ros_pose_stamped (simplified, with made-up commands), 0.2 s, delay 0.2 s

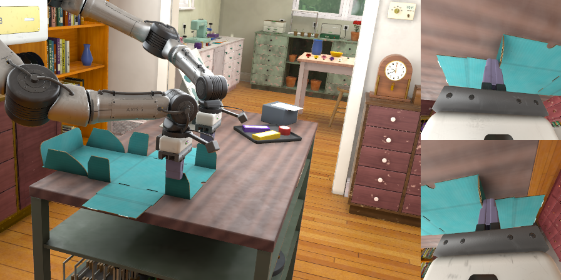R 591 -55 933, 0 0 -100, 0 -100 0, 0. L 589 213 932, 0 0 -100, 0 -100 0, 0. Base. Camera 966 -1057 1371, -26 91 -31, 95 30 8
right_pose: {position: {x: 0.5911, y: -0.0552, z: 0.9331}, orientation: {x: -1.000, y: -0.002, z: 0.002, w: 0.002}}
right_gripper: {position: 0.0000}
left_pose: {position: {x: 0.5892, y: 0.2133, z: 0.9321}, orientation: {x: 1.000, y: 0.001, z: 0.000, w: 0.001}}
left_gripper: {position: 0.0000}
base: {forward: 0.0000, left: 0.0000, turn_left: 0.000}

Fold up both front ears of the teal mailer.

right_pose: {position: {x: 0.5906, y: -0.0078, z: 0.9085}, orientation: {x: -0.999, y: -0.001, z: 0.001, w: 0.041}}
left_pose: {position: {x: 0.5889, y: 0.1653, z: 0.9075}, orientation: {x: 0.999, y: 0.001, z: -0.001, w: 0.040}}
